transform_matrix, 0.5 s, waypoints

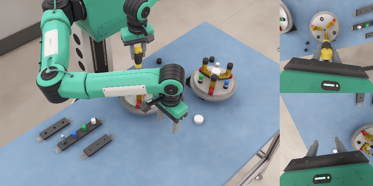R 695 -241 223, 0 0 -100, -100 0 0, 56. L 409 -124 264, 0 1 -100, -41 -91 -1, 31. Base. Camera 1135 -741 1116, -50 43 -75, 66 75 0
right matrix: -0.001 -1.000 0.004 0.695 -1.000 0.001 0.002 -0.241 -0.002 -0.004 -1.000 0.223; gripper: 0.056
left matrix: 0.912 -0.410 -0.001 0.409 -0.410 -0.912 0.014 -0.124 -0.007 -0.012 -1.000 0.264; gripper: 0.031
base: 0.000 0.000 0.000

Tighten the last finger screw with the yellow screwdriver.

right matrix: -0.001 -1.000 0.003 0.696 -1.000 0.001 0.002 -0.241 -0.002 -0.003 -1.000 0.223
left matrix: -0.019 -1.000 -0.007 0.407 -1.000 0.019 0.007 -0.126 -0.007 0.007 -1.000 0.259; gripper: 0.000
